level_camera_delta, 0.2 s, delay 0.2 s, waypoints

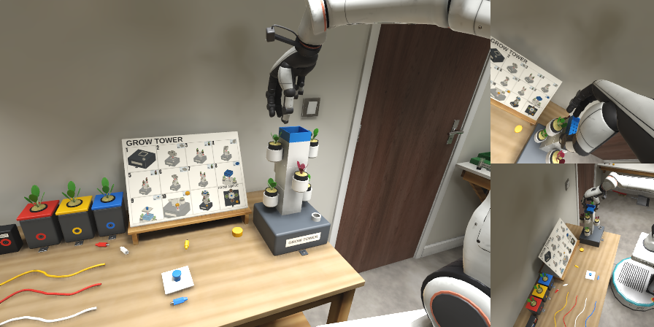R 110 166 775, -1 100 1, -25 -1 97, 53, tips 22 28 177, 34 102 178, 9 102 178, -14 57 94, -30 55 85. Base. Camera 616, 1 39 92, 100 -3 0

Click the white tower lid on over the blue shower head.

R458517469499506500485t500510500i500493500m500493500r500500500l500500501 B500500500
